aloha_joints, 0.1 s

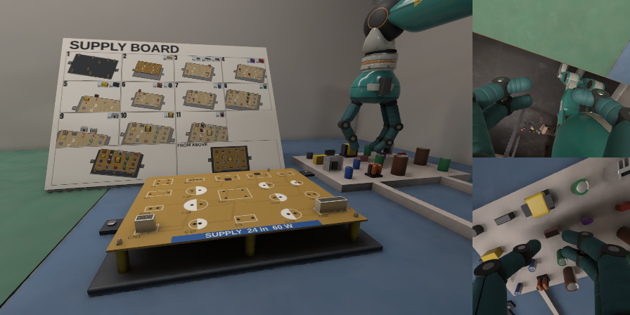R joints 109 80 -85 80 -79 82 -47, 580 -382 54, 0 0 -100, -32 -95 0, 26, tips 0 -22 145, 12 21 146, -12 21 146. L joints 85 131 -32 141 -49 88 -30, 272 326 202, 0 1 -100, 28 -96 -1, 43, tips 0 31 130, 12 -29 130, -12 -29 131. Torso joints 377. Base. Head -11 15. Camera 186 -18 148, 95 -19 -26, -19 -98 0
[1.487, 2.283, -0.556, 2.455, -0.848, 1.536, -0.526, 0.34, 0.000, 0.031, 0.130, 0.012, -0.029, 0.130, -0.012, -0.029, 0.131, 1.903, 1.389, -1.476, 1.395, -1.375, 1.433, -0.829, 0.20, 0.000, -0.022, 0.145, 0.012, 0.021, 0.146, -0.012, 0.021, 0.146, 0.377, 0.000, 0.000, 0.000, -0.196, 0.264]

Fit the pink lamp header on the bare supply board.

[1.487, 2.282, -0.556, 2.455, -0.848, 1.537, -0.526, 0.34, 0.000, 0.031, 0.130, 0.012, -0.029, 0.130, -0.012, -0.029, 0.131, 1.897, 1.390, -1.477, 1.397, -1.378, 1.426, -0.831, 0.20, 0.000, -0.021, 0.145, 0.012, 0.021, 0.146, -0.012, 0.021, 0.146, 0.377, 0.000, 0.000, 0.000, -0.199, 0.265]
